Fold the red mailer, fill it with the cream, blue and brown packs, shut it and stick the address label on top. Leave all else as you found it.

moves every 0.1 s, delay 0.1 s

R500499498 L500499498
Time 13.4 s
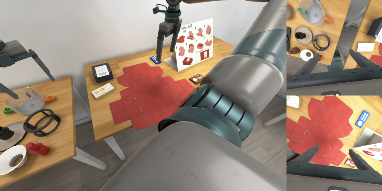C550 R534586399500600500565500576128e605507354 L386586334500600500565500576128e374530250 E451550

B498497497
B492491490
R502499499 B484482480
B476472469
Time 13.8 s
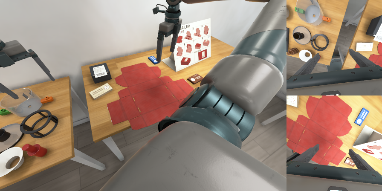C550 R535586399501600500565500576128e607507354 L387587334501600500565500576128e376530250 E451550

B469464460
B464458453
B460454448
B457452444
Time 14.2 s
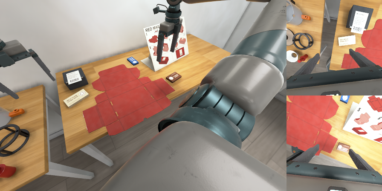C550 R534586399500600500565500576128e606507353 L386586334500600500565500576128e374530250 E451550

B455451443
B456452444
B458454447
B462458451
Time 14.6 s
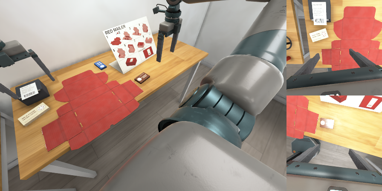C550 R534586399500600499565501576128e605507353 L386586333500600500565500576128e373530249 E451550

B468464458
B475471467
B483480477
B491489487
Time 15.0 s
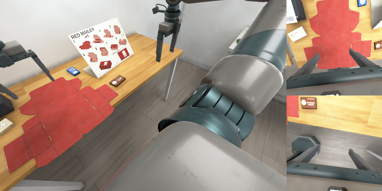C550 R533586399499600500565501576128e603507353 L385586333500600499565501576128e372530249 E451550

hold
hold
hold
hold
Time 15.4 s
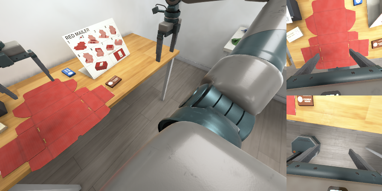C550 R534586399500600500565500576128e606507354 L386587334500600500565500576128e374530250 E451550

hold
hold
hold
hold
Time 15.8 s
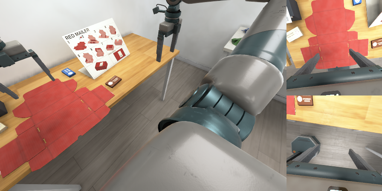C550 R534586399500600500565500576128e605507354 L386586334500600500565500576128e374530250 E451550

hold
hold
hold
E502500
E518498
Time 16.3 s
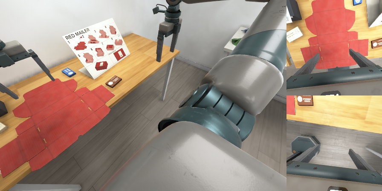C550 R534586399500600500565500576128e605507353 L386586334500600500565500576128e374530250 E451550

E546496
E581493
E611490
E628489
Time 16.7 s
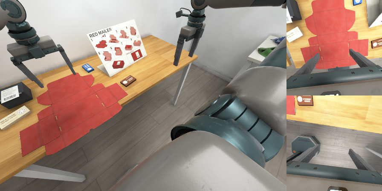C549 R577587384500600500583500556128e634508321 L417587362500600500583500556128e383530284 E467549

E629489
E614490
E584492
E549496
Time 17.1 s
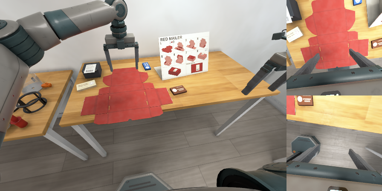C546 R640587329500600500600500509128e659508247 L489588387500600500600500509128e422531335 E496546

hold
hold
hold
hold
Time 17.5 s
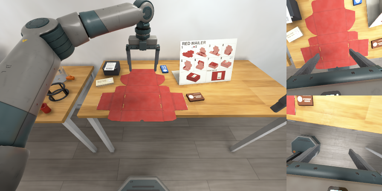C546 R647587318500600500600500501128e660508235 L501588387500600500600500501128e430531341 E500546

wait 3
R499500499
R498502498500499501500
R497504498
R496507498501498503500e506514500
R494509498501498503500e508519499
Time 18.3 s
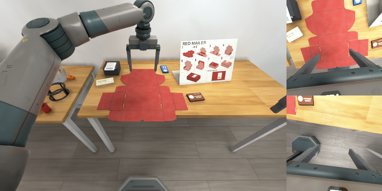C546 R647589318498600500600502502128e661510234 L501588387500600500600500501128e430531341 E500546

R492513498502497504500e510525498
R490515499502496505500e510527499
R487518500502494506500e511531501
R484519501502493507500e511535503
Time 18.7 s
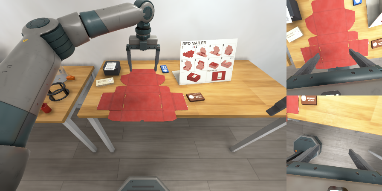C546 R644594318493600502600507506128e664518233 L501588387500600500600500501128e430531341 E500546

R481521503502492507500e511537506
R477523505503491508500e511542508
R473523508503490508500e511546510
R467523511504488508500e510549514
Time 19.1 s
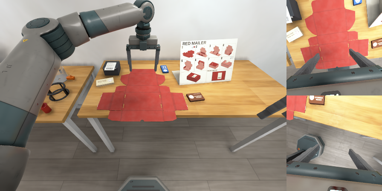C546 R637602320483599503597516517128e667530234 L501588387500600500600500501128e430531341 E500546

R462522514504486508500e508549521
R458521517505484508500e506548526
R454518519505483507500
R450515521505482507500
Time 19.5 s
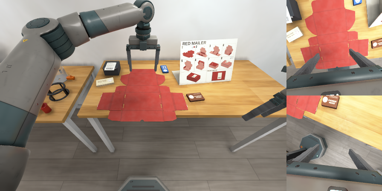C546 R624609325474596504591523534128e669545241 L501588387500600500600500501128e430531341 E500546

R446512521506480506500e499542541
R444509521506479505500e496538544
R443506520506478504500e493530547
R444502519506478503500e490526549
